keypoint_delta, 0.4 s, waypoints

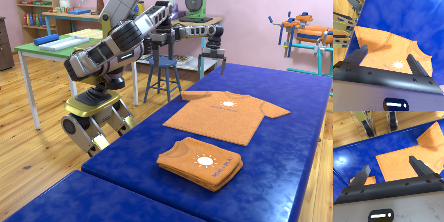R -15 363 1262, 0 100 0, 50 0 87, 110. L 223 501 1520, -11 98 -19, 99 10 -6, 110. Base. Camera 615, -1 43 90, 100 1 0

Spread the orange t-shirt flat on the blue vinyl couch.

R500500500 L517503461507495491529516584
